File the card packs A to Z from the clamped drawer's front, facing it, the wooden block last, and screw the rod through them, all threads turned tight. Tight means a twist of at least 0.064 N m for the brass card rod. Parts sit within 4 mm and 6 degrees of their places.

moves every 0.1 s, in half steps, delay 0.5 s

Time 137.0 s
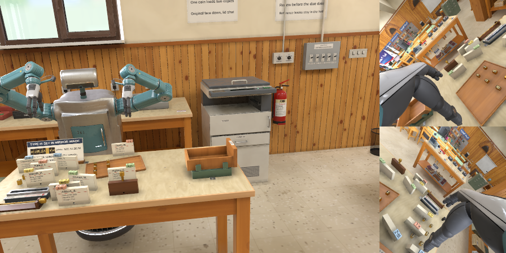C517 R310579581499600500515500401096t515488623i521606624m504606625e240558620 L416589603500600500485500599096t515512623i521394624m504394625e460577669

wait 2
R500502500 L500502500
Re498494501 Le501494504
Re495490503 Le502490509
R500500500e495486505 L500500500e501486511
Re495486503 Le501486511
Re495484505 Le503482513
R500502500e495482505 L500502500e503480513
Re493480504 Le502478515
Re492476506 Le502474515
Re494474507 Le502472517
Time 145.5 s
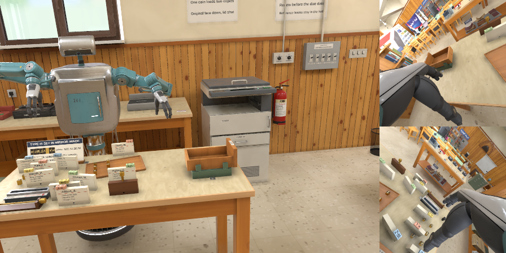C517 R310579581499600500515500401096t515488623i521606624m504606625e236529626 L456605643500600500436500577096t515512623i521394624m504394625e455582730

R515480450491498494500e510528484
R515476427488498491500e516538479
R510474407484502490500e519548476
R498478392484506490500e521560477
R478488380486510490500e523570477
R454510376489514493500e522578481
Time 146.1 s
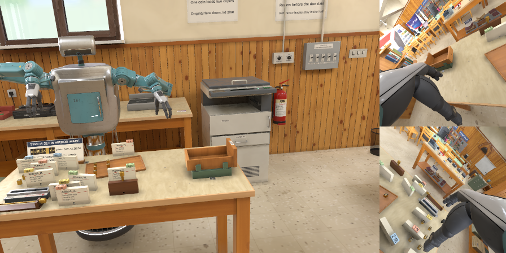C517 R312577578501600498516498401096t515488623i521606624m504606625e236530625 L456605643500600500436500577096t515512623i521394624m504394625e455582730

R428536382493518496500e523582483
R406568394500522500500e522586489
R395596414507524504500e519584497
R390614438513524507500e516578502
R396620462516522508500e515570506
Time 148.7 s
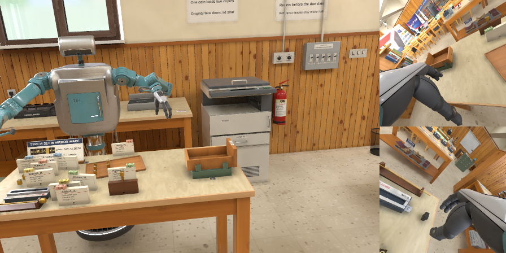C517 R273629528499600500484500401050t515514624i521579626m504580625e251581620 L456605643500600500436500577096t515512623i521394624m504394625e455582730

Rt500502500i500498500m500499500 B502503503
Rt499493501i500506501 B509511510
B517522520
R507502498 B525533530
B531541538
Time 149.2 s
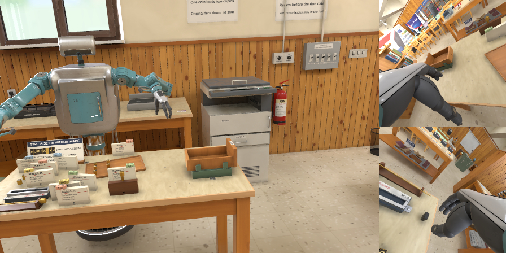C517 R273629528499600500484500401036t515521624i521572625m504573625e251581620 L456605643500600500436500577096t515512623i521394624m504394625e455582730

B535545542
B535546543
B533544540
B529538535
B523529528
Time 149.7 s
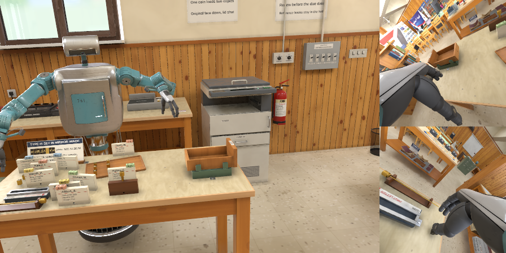C517 R299629518500600500491500400035t515522624i521572625m504572625e274581606 L473605646501600500431501572096t515512623i521394624m504394625e468582733

B514518518
B505507507
hold
hold
hold
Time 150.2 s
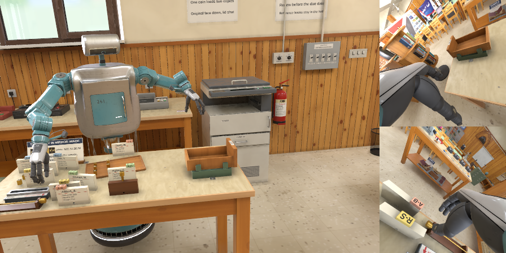C517 R351629503499600500505500400035t515522624i521572625m504572625e309581589 L505606654500600500421500562096t515512623i521394624m504394625e486582739

hold
hold
hold
hold
hold
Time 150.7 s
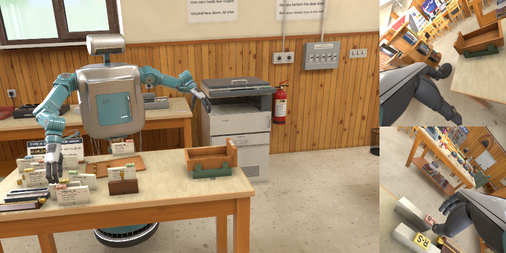C517 R361629501499600500508500400035t515522624i521572625m504572625e318581586 L511605657500600500419501559096t515512623i521394624m504394625e490582741

R506520500
R509540498501498498500t501505500i500497500m500498500
R508546500t500502500i500499500
R504538501t500504500i500498500m500499500
R502522501t501510498i500494499m500496499
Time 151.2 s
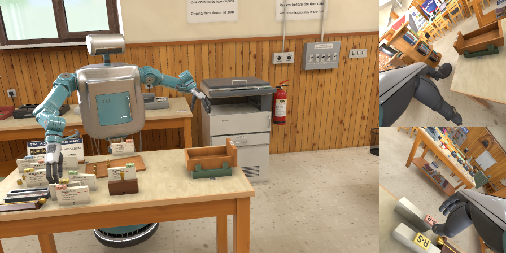C517 R362629501499600500508500400035t515522624i521572625m504572625e318581586 L512605657500600500419500559096t515512623i521394624m504394625e490582741

Rt500501500i500499500m500499500
Rt500506499i500496500m500497500
Rt499498501i500500501
Rt500501501i500497501m500496501
Rt500501501i500496500m500496500
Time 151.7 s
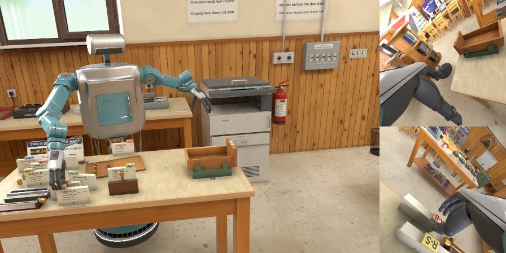C517 R363637501500600500509500400031t515525624i521570625m504570625e321584587 L512605657500600500419500559096t515512623i521394624m504394625e490582741

Rt500503500i500494500m500495500
Rt500504500i500494500m500495500
Rt500504500i500495500m500495500
Rt500499500i500499500m500495500
Rt500504499i500496499m500499499
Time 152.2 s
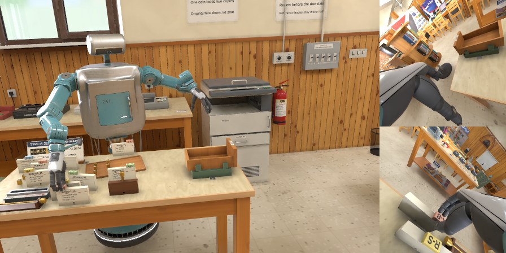C517 R364638501500600500509500400022t515529624i521566626m504566625e322584587 L512605657500600500419500559096t515512623i521394624m504394625e490582741

Rt501512496i500492497m500498498
Rt502520494i499488496m500496498
Rt502521493i499488495m500495498
Ri499487495m500494497
Rm500494497
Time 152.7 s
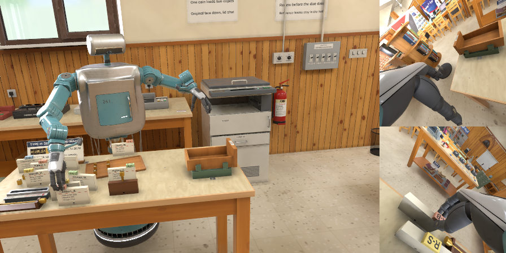C517 R364638501500600500509500400016t515530625i521561626m504560626e322584587 L512605657500600500419500559096t515512623i521394624m504394625e490582741

hold
hold
R500470500
R500438500
R498414499
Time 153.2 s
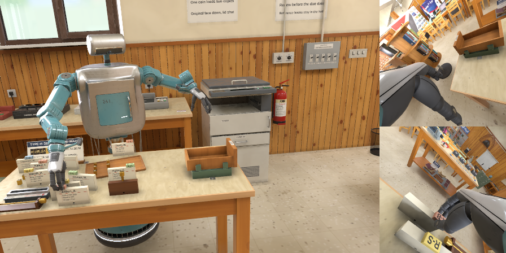C517 R363638501500600500509500400013t515532624i521559625m504560625e322584587 L512605657500600500419500559096t515512623i521394624m504394625e490582741

R495408503
R490408508500494500500
R482416512502486501500
R475432516502478499500
R468446520503470497500
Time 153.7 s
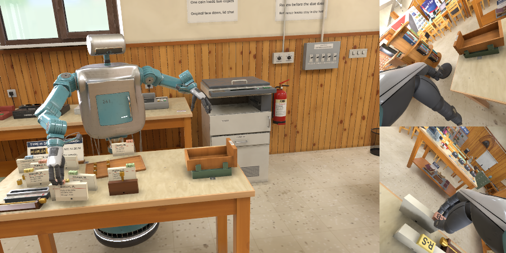C517 R363628501500600500509500400013t515532624i521559625m504560624e319581586 L512605657500600500419500559096t515512623i521394624m504394625e490582741

R462460525503464497500e438490508
R457470528501464496500e435492512
R452478531501464496500e436496514
R450484532503466497500
R450492534503466497500
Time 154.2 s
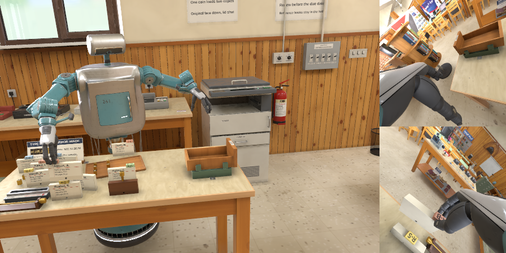C517 R358608505501600501524501403013t515532624i521559625m504560624e309576585 L512605657500600500419500559096t515512623i521394624m504394625e490582741

R450496532503464497500
R450498532503464497500
R450498534503464497500
R450500534503466497500
R452500531503468497500
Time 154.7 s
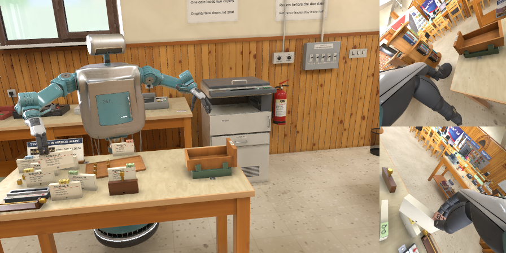C517 R348603512503600502551501414013t515532624i521559625m504560624e296575588 L512605657500600500419500559096t515512623i521394624m504394625e490582741

R470500519502478499500
hold
hold
hold
hold
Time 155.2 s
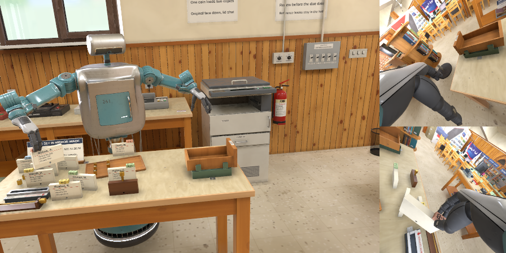C517 R333603522505600506577500436013t515532624i521559625m504560624e282575594 L512605657500600500419500559096t515512623i521394624m504394625e490582741

B501501503
B504506511
B508514522
Rm501495499 B512522533
R506498502 B516528544
B519534554
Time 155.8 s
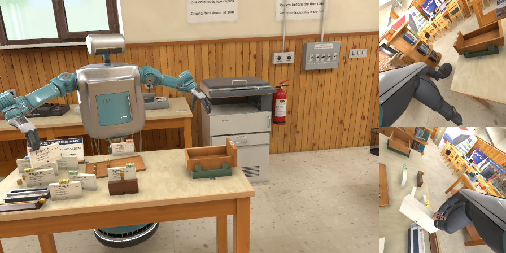C517 R332603522505600506580500439013t515532624i521559625m504560624e282575594 L512605657500600500419500559096t515512623i521394624m504394625e490582741

B521539562
B523543568
B525546573
B526548576
B526548577
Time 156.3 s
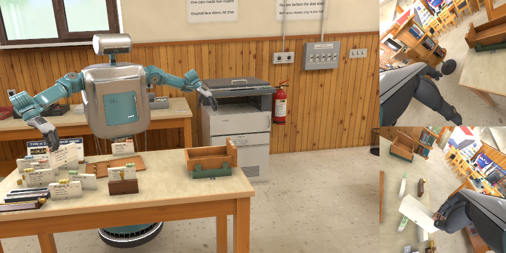C517 R365603518504600507586500449013t515532624i521559625m504560625e311575582 L527605673501600500413501549096t515512623i521394624m504394625e496582756

B525548575
B524546573
B523543569
B521539563
B519534554
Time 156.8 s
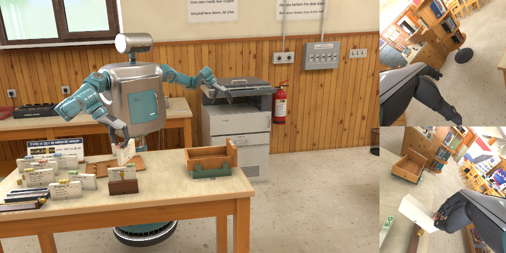C517 R432603520502600508596500472013t515532624i521559625m505560625e360575570 L552605710500600500404500527096t515512623i521394624m504394625e502582781

B516529545
B513522536
B509515525
B505507513
hold
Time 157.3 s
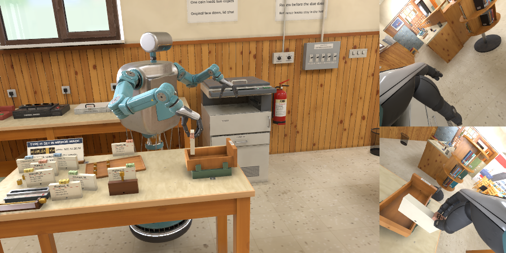C517 R504603543500600508600501498013t515532624i521559625m505560625e421575571 L569606758500600500400500500096t515512623i521394624m504394625e501582813

hold
hold
hold
hold
hold
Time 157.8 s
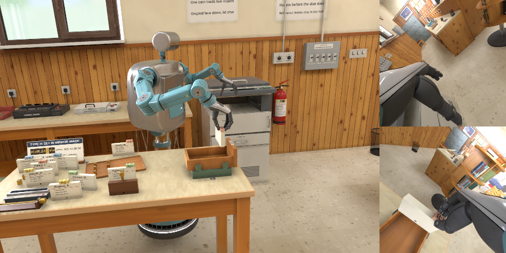C517 R534603559499600508599501511013t515532624i521559625m505560625e448575577 L572606781500600500401500488096t515512623i521394624m504394625e498582826

hold
R504514501500502500500
R510528503499504498500
R511534505
R509534505497502497500
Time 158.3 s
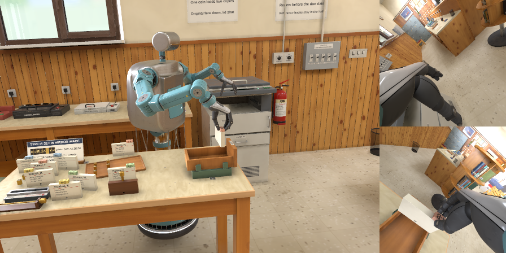C517 R533603559499600508599500510013t515532624i521559625m505560625e447575576 L571605780500600500401500488096t515512623i521394624m504394625e498582826

R506540502
R502550501t503520493
R500556500
R500558500
R500550500
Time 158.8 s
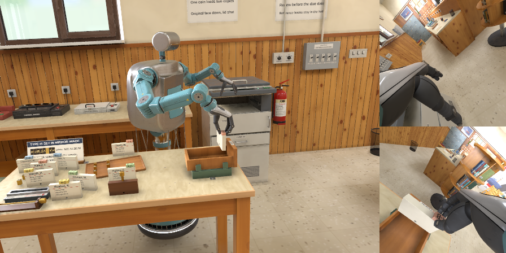C517 R536609559501600506600499508013t515532624i521559625m505560625e447578577 L571605780500600500401500488096t515512623i521394624m504394625e498582826

R500538500
R500520500
hold
hold
hold
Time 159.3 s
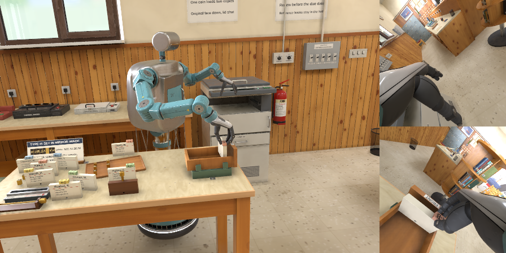C517 R536623559501600506600499508013t515532624i521560625m505560625e446583579 L571605780500600500401500488096t515512623i521394624m504394625e498582826

R500500500t502510497i499493498m500497499
Rt501500500i500499500m500499500
Rt500499500i500501500m500501500
Rt500499500i500501500m500502500
Rt500499500i500502500m500503500
R500496500500504500500t500498500i500503500m500503500
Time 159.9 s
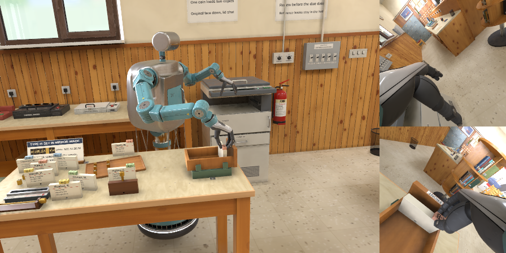C517 R536626559501600506600499508013t515532624i521560625m505560625e446584579 L571605780500600500401500488096t515512623i521394624m504394625e498582826

R497478503498516501500t499493500i500508500m500507500
R494458509493530502500t499498500i500503500m500502500
R486456523493536502500t500494500i500506500m500506500
R481466532493536502500t500496500i500505500m500505500
R486482523496524501500
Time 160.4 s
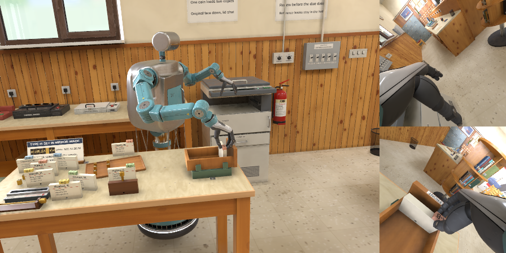C517 R536626559501600506600499508018t516530624i521562626m505563625e446584579 L571605780500600500401500488096t515512623i521394624m504394625e498582826

hold
hold
hold
B499499498
B498498493
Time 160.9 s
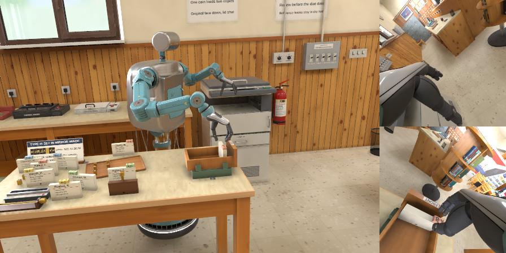C517 R533617564500600500598500482032t515523624i521570626m504570625e439581577 L571605780500600500401500488096t515512623i521394624m504394625e498582826

B497496485
B496494476
B494493468
B492491460
B491489454
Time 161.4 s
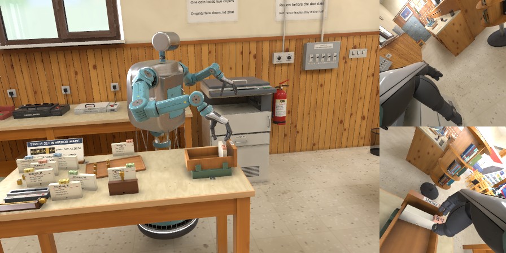C517 R531617563500600500598500479035t515522624i521572626m504572625e437581577 L572605779500600500401500488096t515512623i521394624m504394625e498582825

B490488447
R500500500 B489486441
B487485436
B486484431
B485483427
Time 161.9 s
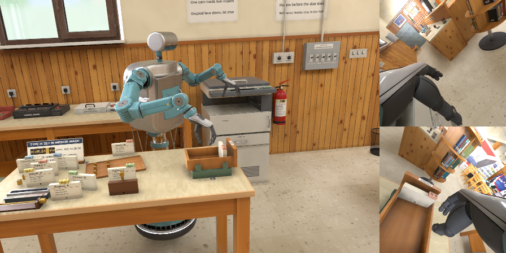C517 R506617551500600500594500467035t515522624i521572626m504572625e414581577 L575605759500600500400500502096t515512623i521394624m504394625e508582815

B485483424
B484482421
B484482419
B483482419
B483482419
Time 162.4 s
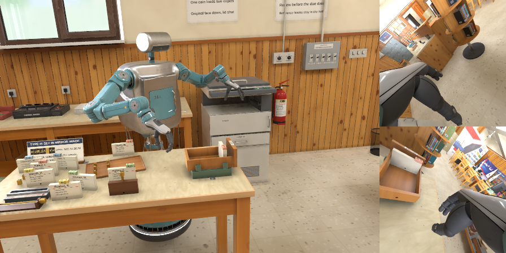C517 R460617537500600500584500446035t515522624i521572626m504572625e382581582 L574605725500600500403500524096t515512623i521394624m504394625e520582797

B484481419
B485482421
B485483424
B485483427
B486484431
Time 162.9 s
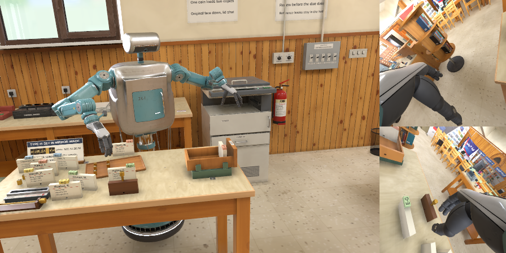C517 R389617537500600500562500421035t515522624i521572626m504572625e325581608 L558605677500600500416500555096t515512623i521394624m504394625e532582759

B487485436
B488486441
B490488447
B491490453
B492491460
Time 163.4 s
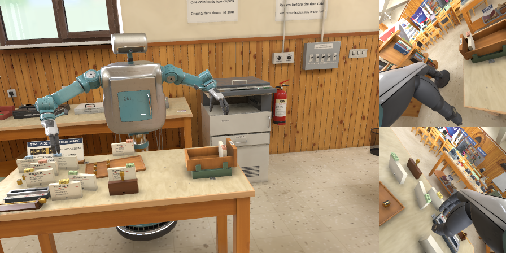C517 R330617556500600500537500407035t515522624i521572626m504572625e290581642 L532605641500600500435500576096t515512623i521394624m504394625e531582728

B494492468
B496494476
B497496484
B498498492
hold
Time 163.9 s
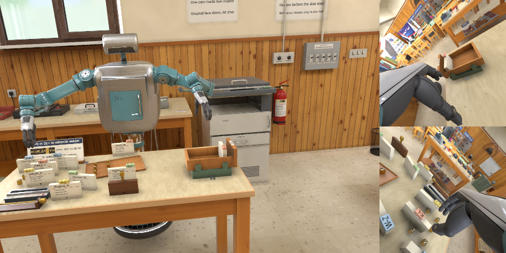C517 R297617576500600500519500402035t515522624i521572626m504572625e274581665 L512605623500600500450500587096t515512623i521394624m504394625e526582710

hold
hold
hold
hold
R495534503t500502500i500498500
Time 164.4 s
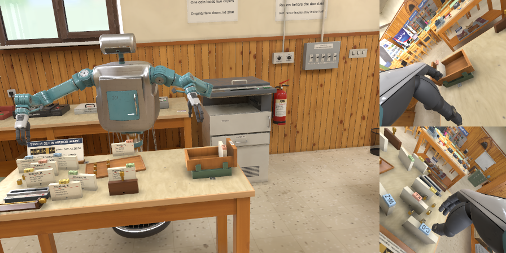C517 R286617585500600500513500401035t515522624i521572626m504572625e268581678 L503605618500600500456500590096t515512623i521394624m504394625e523582702

R490570506t500506499i500496499m500498499
R488584507500502500500t500502500i500497500m500497500
R490576506t500504499i500497499m500499499
R495562503t500499500i500501500m500499500
R498548501i500501500
R498526499
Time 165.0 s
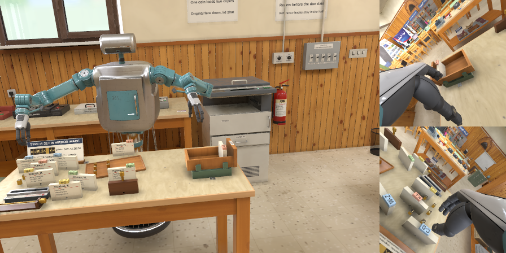C517 R286619585500600500513500401035t515522624i521572626m504572625e268582679 L503605618500600500456500590096t515512623i521394624m504394625e523582702

R500510500
hold
Rt500501500i500497500m500498500
Rt500504500i500495500m500496500
Ri500495500
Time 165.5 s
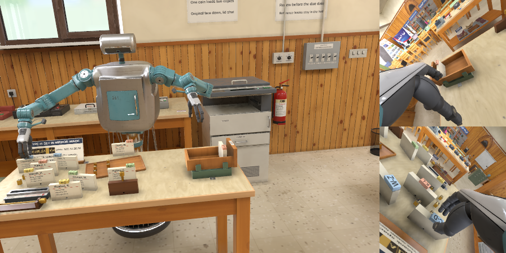C517 R284638586500600500512500401029t515525624i521569625m505570625e270588681 L503605618500600500456500590096t515512623i521394624m504394625e523582702

Ri500495500m500496500
Rt500503500i500495500m500496500
Rt500503500i500495500m500496500
Rt500503500i500495500m500496500
Rt500501500i500494500m500496500
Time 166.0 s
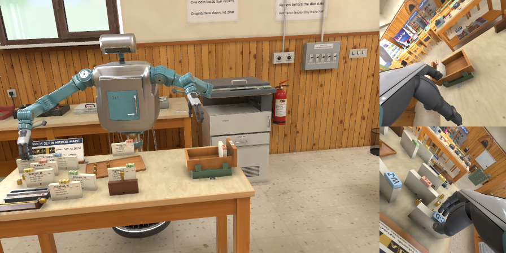C517 R284638586500600500512500401023t515527624i521565625m505566625e270588681 L503605618500600500456500590096t515512623i521394624m504394625e523582702

Rt500498500i500499499m500496500
Ri500500499m500496500
Rm500495500
Rt500506499i500496499m500500499
Rt501514497i499491498m500499499
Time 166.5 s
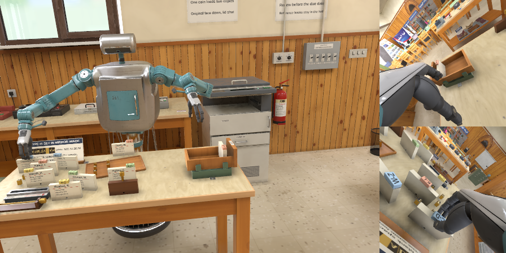C517 R284638586500600500512500401016t515530624i521560626m505561625e270588681 L503605618500600500456500590096t515512623i521394624m504394625e523582702

Rt502521494i499487496m500497497
Rt502520494i499487496m500494498
Ri499486495m500493497
Rt502519494
Rm500494497
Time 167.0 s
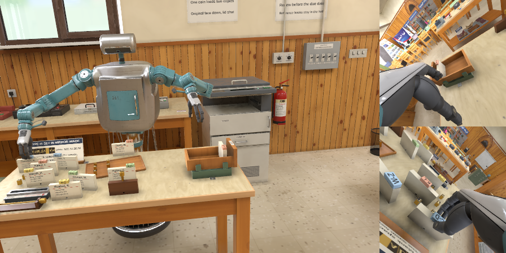C517 R284638586500600500512500401015t515528624i521558625m505558625e270588681 L503605618500600500456500590096t515512623i521394624m504394625e523582702

Ri499487495
hold
R500484500
R500452500
R500418500
R500400500
R502400499500492500500
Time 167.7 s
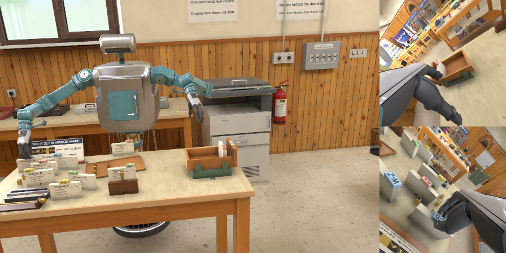C517 R284638586500600500512500401013t515530624i521557625m504558625e270588681 L503605618500600500456500590096t515512623i521394624m504394625e523582702

R502412499500476500500
R509424498500466500500
R516430496500462500500
R527434491502462501500
R537442487502462501500
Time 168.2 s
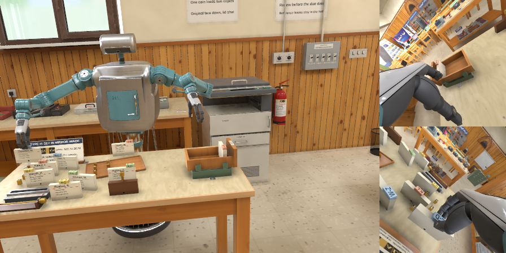C517 R284619586500600500514500401013t515530624i521557625m504558625e267581680 L503605618500600500456500590096t515512623i521394624m504394625e523582702

R548456482500460500500
R557470480500460500500
R550484484500470500500
R527494491
hold
